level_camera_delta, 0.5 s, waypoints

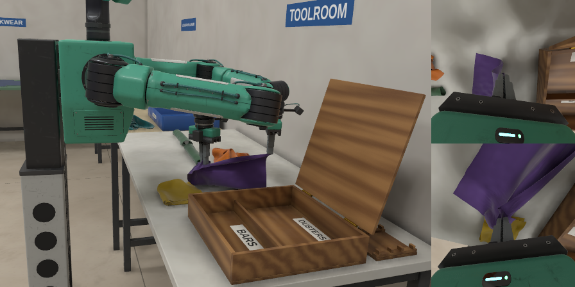R -23 412 1396, 4 100 -2, 75 -4 -65, 2. L 204 365 1395, 0 99 12, 1 12 -99, 2. Base. Camera 1378, 1 24 97, 100 -4 0

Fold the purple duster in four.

R501536454512500515498 L502556433533500501498 B500500500
